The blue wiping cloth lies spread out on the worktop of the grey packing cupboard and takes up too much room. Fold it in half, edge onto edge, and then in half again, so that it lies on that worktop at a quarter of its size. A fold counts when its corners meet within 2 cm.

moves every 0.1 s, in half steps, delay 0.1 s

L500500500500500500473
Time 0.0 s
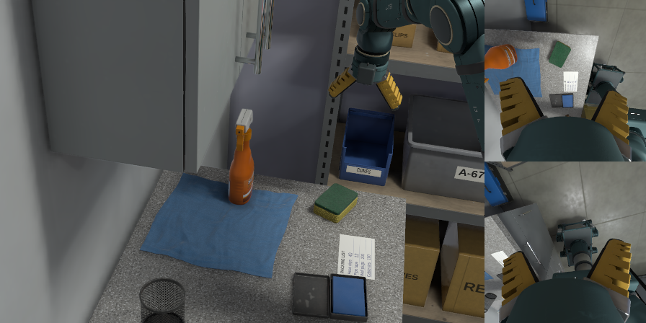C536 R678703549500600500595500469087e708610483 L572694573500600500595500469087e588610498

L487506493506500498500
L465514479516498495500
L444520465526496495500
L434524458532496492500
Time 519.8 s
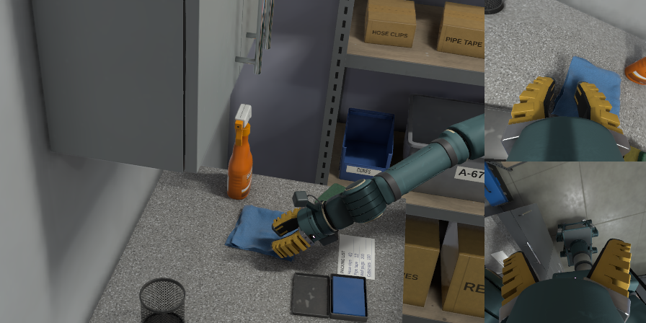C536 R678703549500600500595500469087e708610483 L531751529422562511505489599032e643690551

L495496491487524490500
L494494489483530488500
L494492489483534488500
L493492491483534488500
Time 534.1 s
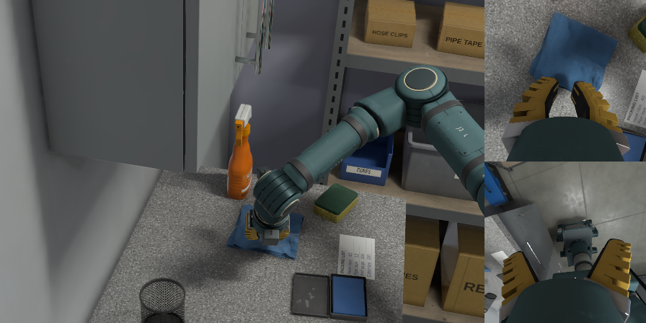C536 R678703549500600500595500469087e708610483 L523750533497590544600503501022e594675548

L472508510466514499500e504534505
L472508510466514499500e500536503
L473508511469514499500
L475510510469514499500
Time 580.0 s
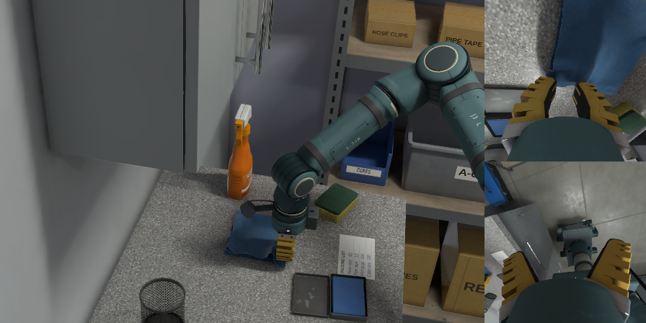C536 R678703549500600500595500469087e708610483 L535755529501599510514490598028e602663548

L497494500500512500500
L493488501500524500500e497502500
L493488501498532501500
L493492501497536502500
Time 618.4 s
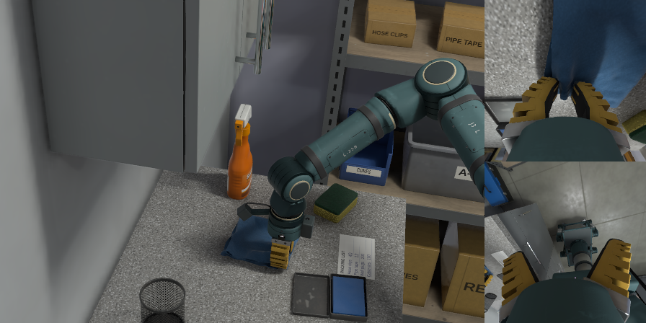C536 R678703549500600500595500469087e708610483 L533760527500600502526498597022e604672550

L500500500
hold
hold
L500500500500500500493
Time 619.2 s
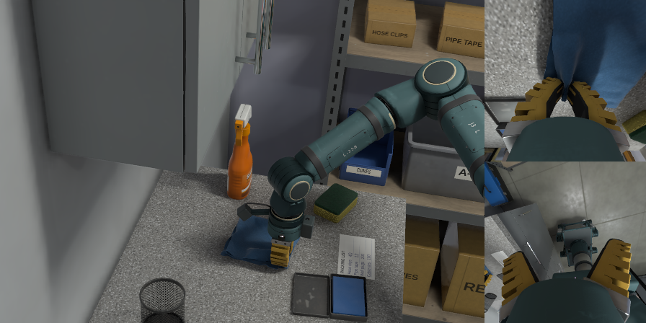C536 R678703549500600500595500469087e708610483 L533760527500600502526498597008e604672550

hold
hold
hold
L500494500
L498488501
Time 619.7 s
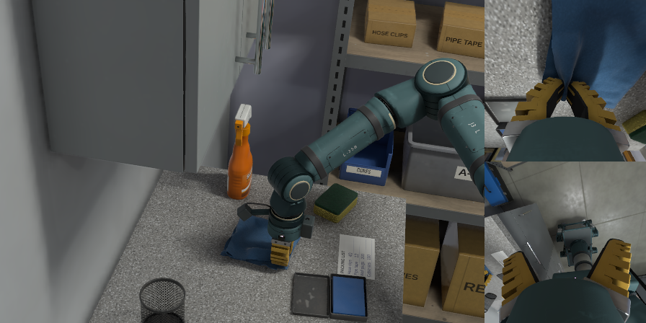C536 R678703549500600500595500469087e708610483 L533760527500600502526498597005e604672550

L498482504
L498480504
L499480506
L499482506
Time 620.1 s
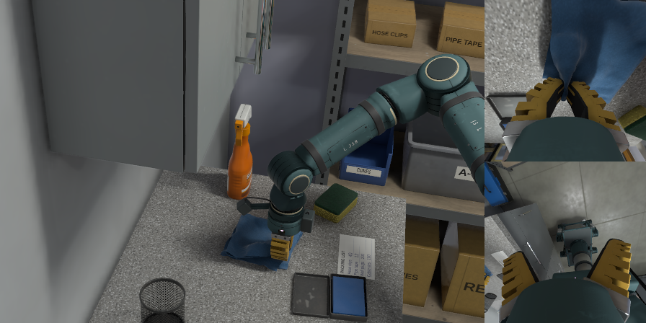C536 R678703549500600500595500469087e708610483 L533756528500600502526498597005e604670550

L499484506e506496501
L498488504e503500500
L500492503
hold
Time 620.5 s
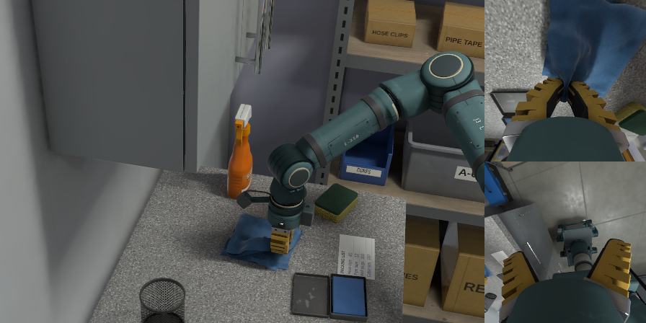C536 R678703549500600500595500469087e708610483 L532753529500600502526498597005e605669550

L500498500
hold
hold
L500500500500500500536
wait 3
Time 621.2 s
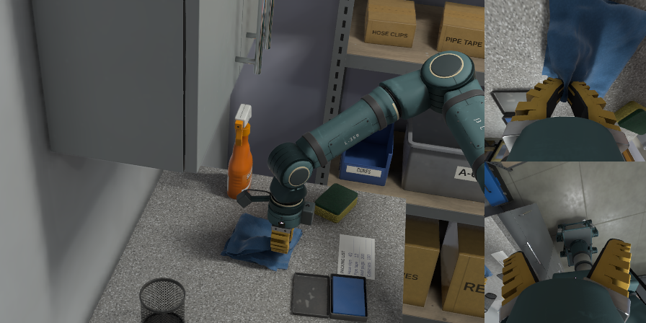C536 R678703549500600500595500469087e708610483 L532753529500600502526498597005e606668550

hold
hold
hold
hold
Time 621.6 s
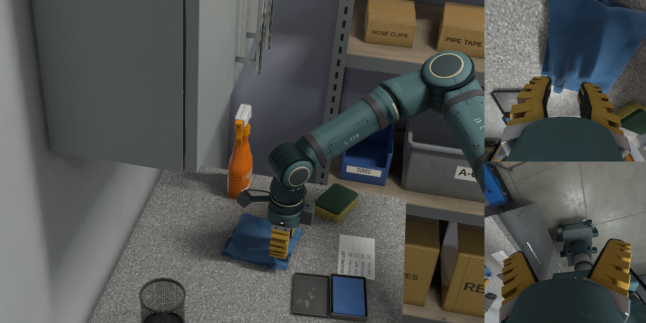C536 R678703549500600500595500469087e708610483 L532753529500600502526498597042e606668550

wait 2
L499500498
hold
L499498498
L498494497
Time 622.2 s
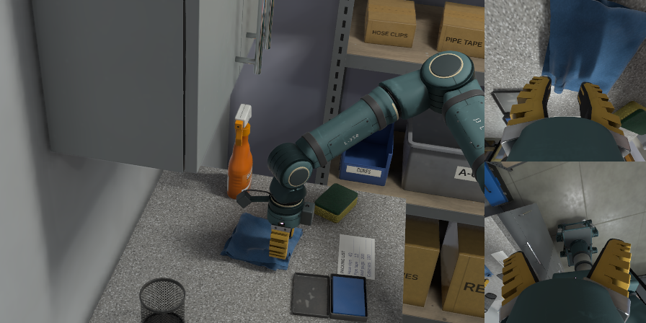C536 R678703549500600500595500469087e708610483 L532753529500600502526498597042e605668550

L495490491
L492490486
L490494485
L493498488
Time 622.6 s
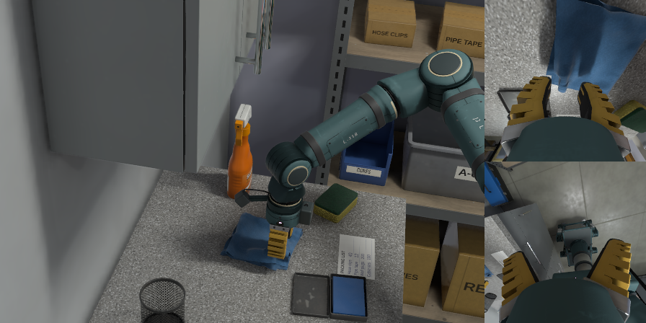C536 R678703549500600500595500469087e708610483 L531751527500600502526498597042e604667550

L497500492
hold
hold
hold
L500500490499504498500
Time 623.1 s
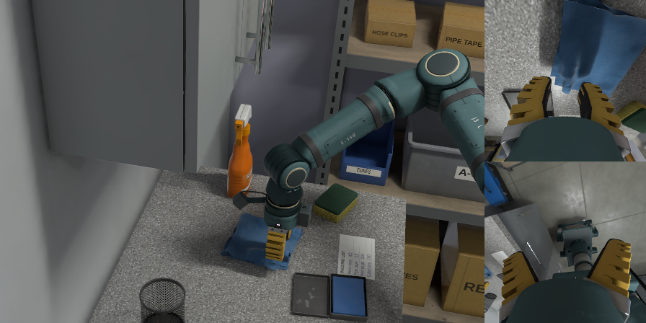C536 R678703549500600500595500469087e708610483 L530751525500600502525498597042e603667549

L499502476497508500500
L497506467e490510500
L496510465
L496514472
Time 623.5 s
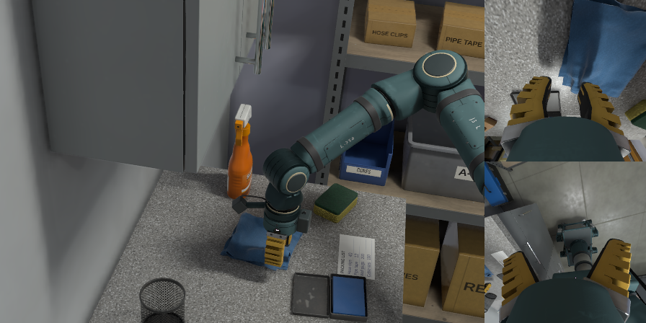C536 R678703549500600500595500469087e708610483 L530752520501600500529499596042e601667549

L498518481
L501522494
L502520503
L504516512
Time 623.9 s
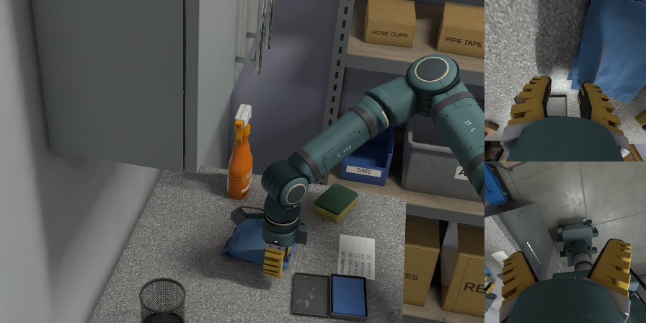C536 R678703549500600500595500469087e708610483 L530756517501600500529499596042e599670549

L505512516
L505510519
L505508519
L505508516
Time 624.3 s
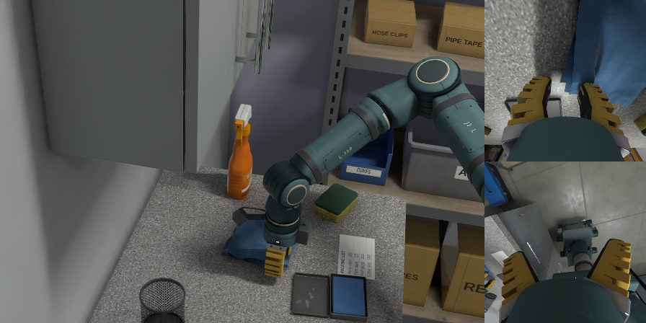C536 R678703549500600500595500469087e708610483 L531758521501600500529499596042e600671549

L506508513
L505508509
L502506506
hold
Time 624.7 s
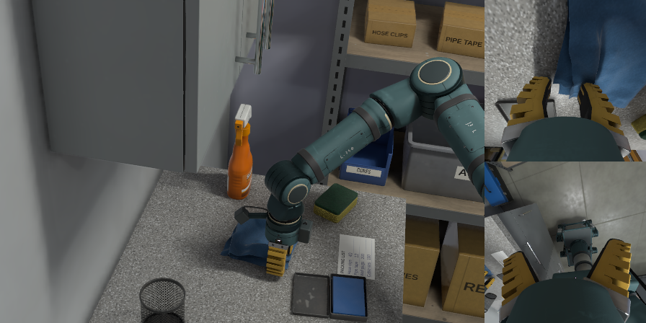C536 R678703549500600500595500469087e708610483 L532760523501600500529499596042e601672550

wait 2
L500502500500500500490
L500502500500500500481e501510502
L501504504502500499500
L502502509504500499473
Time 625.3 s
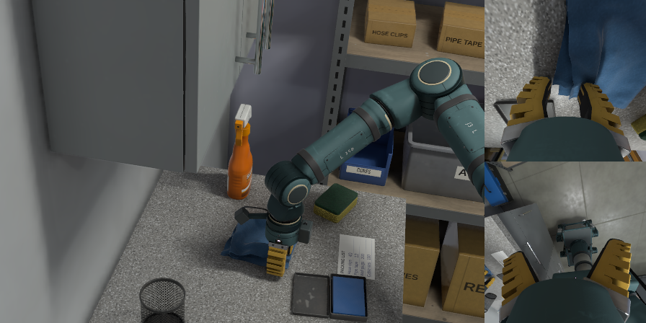C536 R678703549500600500595500469087e708610483 L532760523501600501529499596042e601672550

L502502509504500499500
L503504508506500498489
L503504510509500498500
L502502509510500497500
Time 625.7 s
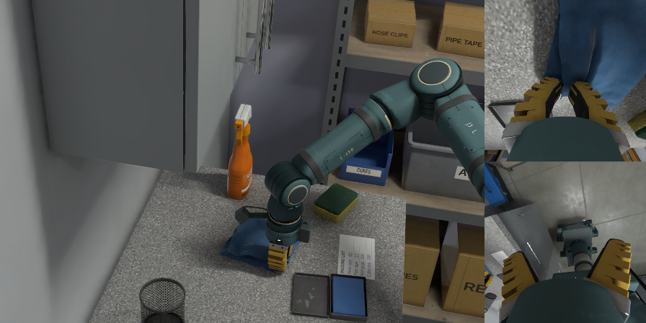C536 R678703549500600500595500469087e708610483 L532760525502600504529496596010e601672550

L502502509509500498500
L501502507508500497500
L502500506
hold
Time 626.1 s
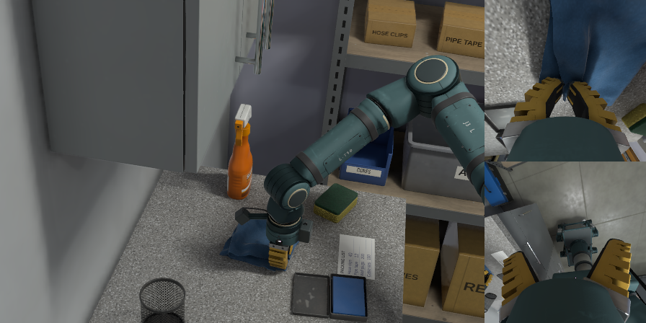C536 R678703549500600500595500469087e708610483 L532761527504599510529489595009e599670549

hold
hold
L500500500494500502500
L500500500487500506500
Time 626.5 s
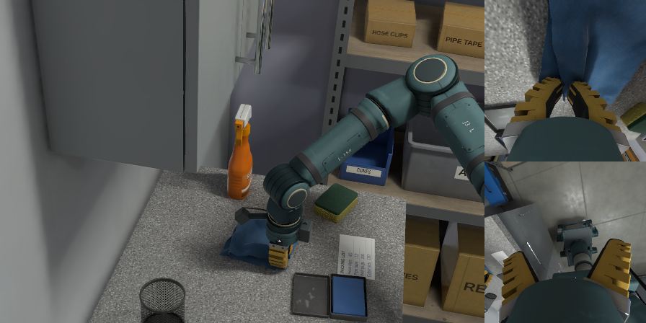C536 R678703549500600500595500469087e708610483 L533760527504599511529489595009e599670549

L501500502484500505500
L500498503487500506500
L498498501492500503500
L500500500
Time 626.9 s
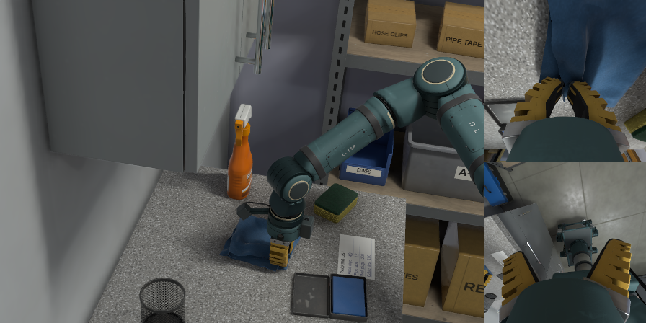C536 R678703549500600500595500469087e708610483 L533760528500600501529499596009e603672550

hold
L500502500500500500495
L500502500500500500495
L501502502499500498495
L501500502
